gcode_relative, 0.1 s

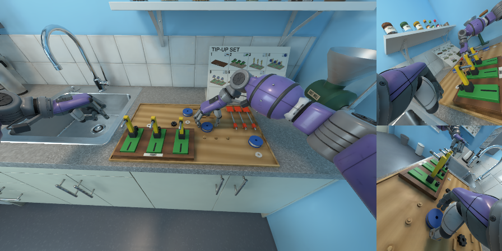R 580 -70 33, 1 -1 -100, 2 100 -1, 59, tips 15 10 124, 24 84 125, 7 84 125, -10 40 66. L 520 334 114, 28 -41 -87, -62 61 -49, 0, tips 21 -44 80, 17 -48 125, 6 -43 74, -10 -40 66. Base. Head 2 44. Camera 163 3 423, 72 3 -69, 4 -100 0

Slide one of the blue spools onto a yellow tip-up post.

T1 G91 G1 X0.1 Y0.0 Z-2.7 A0.0 B0.0 C0.0 S49.9
T1 M100 (thumb) 0.0 1.1 0.0
T1 M100 (index) 0.0 -1.3 0.0
T1 M100 (middle) 0.0 -1.3 0.0
